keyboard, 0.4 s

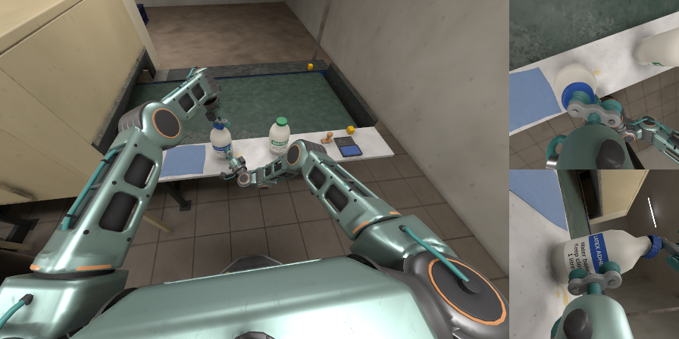R -132 659 533, -51 4 86, -3 -100 3, 40. L -144 523 592, 21 98 5, 88 -16 -44, 40. Camera 747, 0 83 55, 100 0 0

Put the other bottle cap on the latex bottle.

L> d1 r13 w1 l2
